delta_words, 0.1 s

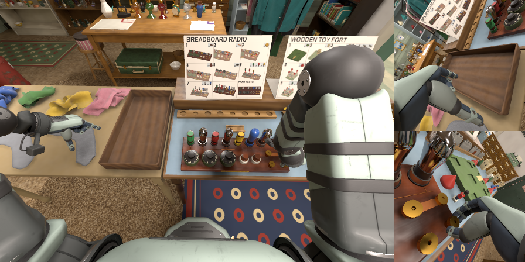R 378 586 260, -1 100 -1, 94 1 33, 18, tips 13 24 104, 19 55 105, 5 53 105, -8 34 52. L -374 422 282, 0 100 0, -52 0 -86, 61, tips 12 11 103, 13 -89 104, 5 -36 62, -9 -34 55. Base. Camera 1397, 0 80 59, 100 -1 0

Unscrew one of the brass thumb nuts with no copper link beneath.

R right 1 away 1 tipaway 1 ccw 21 close 15t501515495i499491498m500493497r500500498 L right 1 open 1t500500500i500499500m500500500r500500500 B500500500
